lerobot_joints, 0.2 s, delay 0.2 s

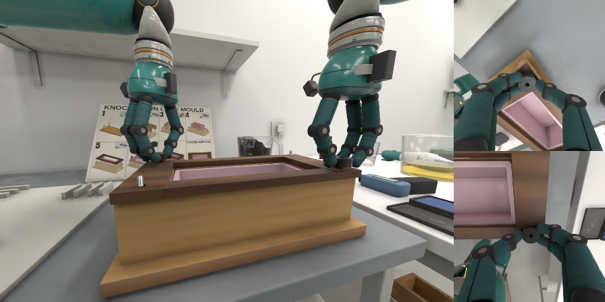R joints 114 64 -79 112 -77 87 -42, 449 -139 130, 2 -1 -100, 40 -91 2, 21, tips 0 -19 145, 12 20 146, -12 19 147. L joints 104 66 -68 109 -79 94 49, 459 167 129, -1 0 -100, 95 -31 -1, 20, tips 0 18 145, 12 -20 146, -12 -19 147. Torso joints 436. Base. Head 7 9. Camera 196 11 173, 98 11 -15, 12 -99 0
{"right_j1.pos": 113.7, "right_j2.pos": 64.2, "right_j3.pos": -78.7, "right_j4.pos": 111.5, "right_j5.pos": -76.9, "right_j6.pos": 87.3, "right_j7.pos": -41.9, "right_grip.pos": 17, "right_thumb_x.pos": 0.0, "right_thumb_y.pos": -18.8, "right_thumb_z.pos": 145.1, "right_index_x.pos": 11.5, "right_index_y.pos": 20.0, "right_index_z.pos": 146.5, "right_middle_x.pos": -11.5, "right_middle_y.pos": 19.4, "right_middle_z.pos": 146.7, "left_j1.pos": 104.5, "left_j2.pos": 66.0, "left_j3.pos": -68.3, "left_j4.pos": 109.0, "left_j5.pos": -78.9, "left_j6.pos": 93.9, "left_j7.pos": 49.2, "left_grip.pos": 16, "left_thumb_x.pos": 0.0, "left_thumb_y.pos": 17.6, "left_thumb_z.pos": 144.6, "left_index_x.pos": 11.5, "left_index_y.pos": -19.7, "left_index_z.pos": 146.2, "left_middle_x.pos": -11.5, "left_middle_y.pos": -19.4, "left_middle_z.pos": 146.6, "t1.pos": 436.5, "forward.pos": 0.0, "left.pos": 0.0, "turn_left.pos": 0.0, "pan.pos": 6.7, "tilt.pos": 8.6}

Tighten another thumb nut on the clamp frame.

{"right_j1.pos": 116.6, "right_j2.pos": 64.1, "right_j3.pos": -82.8, "right_j4.pos": 110.7, "right_j5.pos": -75.0, "right_j6.pos": 85.2, "right_j7.pos": 10.9, "right_grip.pos": 5, "right_thumb_x.pos": 0.0, "right_thumb_y.pos": -14.7, "right_thumb_z.pos": 144.1, "right_index_x.pos": 11.5, "right_index_y.pos": 15.3, "right_index_z.pos": 145.2, "right_middle_x.pos": -11.5, "right_middle_y.pos": 13.4, "right_middle_z.pos": 145.0, "left_j1.pos": 102.8, "left_j2.pos": 65.3, "left_j3.pos": -65.9, "left_j4.pos": 109.1, "left_j5.pos": -79.7, "left_j6.pos": 95.4, "left_j7.pos": -4.3, "left_grip.pos": 4, "left_thumb_x.pos": 0.0, "left_thumb_y.pos": 13.9, "left_thumb_z.pos": 143.8, "left_index_x.pos": 11.5, "left_index_y.pos": -15.5, "left_index_z.pos": 145.2, "left_middle_x.pos": -11.5, "left_middle_y.pos": -13.4, "left_middle_z.pos": 144.8, "t1.pos": 436.5, "forward.pos": -0.1, "left.pos": 0.0, "turn_left.pos": 0.0, "pan.pos": 6.5, "tilt.pos": 8.6}
